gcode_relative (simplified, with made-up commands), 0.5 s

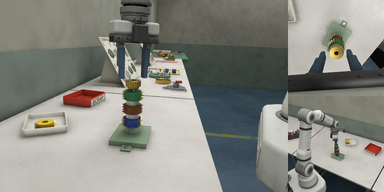R 469 147 172, 0 0 -100, -61 -79 0, 49. Camera 196 607 254, 45 -86 -25, -88 -47 4

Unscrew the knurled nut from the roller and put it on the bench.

G91 G1 X-0.7 Y-0.5 Z-14.3 A0.1 B0.1 C-0.7 S49.4
